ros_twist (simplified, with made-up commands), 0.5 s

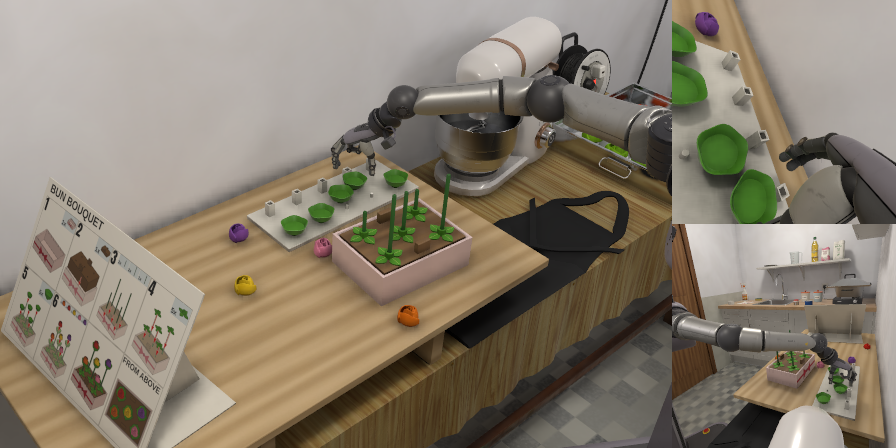R 550 -572 186, 0 0 -100, 86 -52 0, 69, tips 13 -1 105, 20 81 105, 5 81 105, -8 34 55. Base. Camera 870 934 1167, -15 -79 -59, -99 17 2

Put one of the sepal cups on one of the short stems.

twist: {linear: {x: -0.001, y: -0.002, z: -0.052}, angular: {x: 0.00, y: 0.02, z: 0.04}}
gripper: {position: 0.051}
thumb: {thumb_x: 0.000, thumb_y: 0.008, thumb_z: 0.000}
index: {index_x: 0.000, index_y: -0.018, index_z: 0.000}
middle: {middle_x: 0.000, middle_y: -0.013, middle_z: 0.000}
ring: {ring_x: 0.000, ring_y: 0.000, ring_z: 0.000}
cmd_vel: {linear: {x: 0.000, y: 0.000}, angular: {z: 0.000}}
